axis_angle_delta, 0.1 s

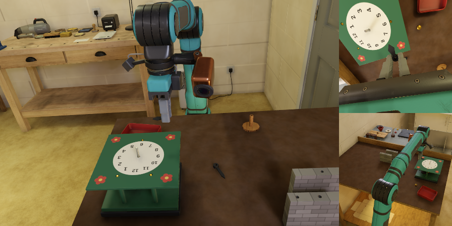R 774 11 1103, 0 -1 -100, -100 -3 0, 14. Base. Camera 1335 164 1453, -83 -21 -51, -19 98 -10

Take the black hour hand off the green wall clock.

position: -4.6 4.6 -1.6; rotation: 0.15 -0.03 -0.99 4.6; gripper: 0.0
base: 0.0 0.0 0.0
